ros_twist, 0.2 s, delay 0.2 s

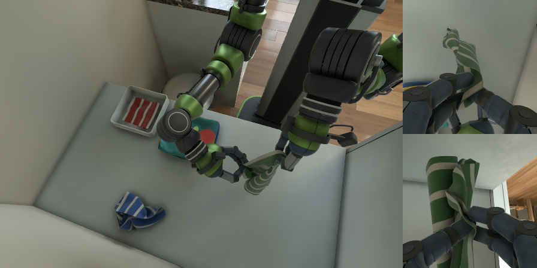R 543 -89 224, -33 73 -60, -89 -45 -5, 0, tips 0 -4 141, 12 7 145, -12 6 144. L 525 -20 359, 20 -2 -98, 97 13 19, 0, tips 0 4 145, 12 -4 146, -12 -4 148. Base. Camera 709 -109 831, -32 -20 -93, -43 90 -5

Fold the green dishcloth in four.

right_twist: {linear: {x: -0.006, y: 0.023, z: -0.007}, angular: {x: 0.12, y: 0.03, z: -0.01}}
right_gripper: {position: 0.000}
right_thumb: {thumb_x: 0.000, thumb_y: 0.000, thumb_z: 0.000}
right_index: {index_x: 0.000, index_y: 0.000, index_z: 0.000}
right_middle: {middle_x: 0.000, middle_y: 0.000, middle_z: 0.000}
left_twist: {linear: {x: 0.001, y: -0.002, z: 0.001}, angular: {x: 0.03, y: 0.00, z: -0.01}}
left_gripper: {position: 0.000}
left_thumb: {thumb_x: 0.000, thumb_y: 0.000, thumb_z: 0.000}
left_index: {index_x: 0.000, index_y: 0.000, index_z: 0.000}
left_middle: {middle_x: 0.000, middle_y: 0.000, middle_z: 0.000}
cmd_vel: {linear: {x: 0.000, y: 0.000}, angular: {z: 0.00}}
